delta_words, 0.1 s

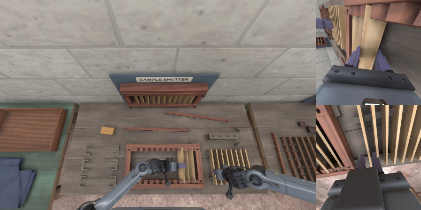R 356 854 -96, 0 100 0, 100 0 0, 23. L 145 907 -62, 77 64 1, -64 77 0, 45. Base. Head 0 69. Camera 943, 0 93 36, 100 0 0

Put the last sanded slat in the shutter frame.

R right 0 L right 0 tipaway 0 open 15 B500500500
